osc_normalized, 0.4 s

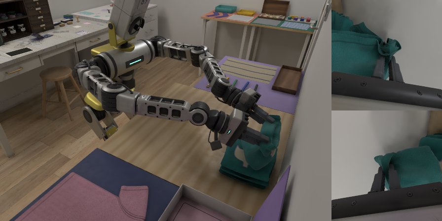R 784 -124 179, 88 38 -29, -29 -6 -95, 11. L 764 -15 177, 96 -11 -25, 25 5 97, 11. Base. Camera 909 -738 660, -53 64 -56, 77 64 1

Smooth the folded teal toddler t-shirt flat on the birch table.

[0.114, 0.010, -0.054, 0.001, -0.050, 0.002, 0.86, 0.115, 0.002, -0.057, 0.004, -0.057, -0.001, 0.86, 0.000, 0.000, 0.000]
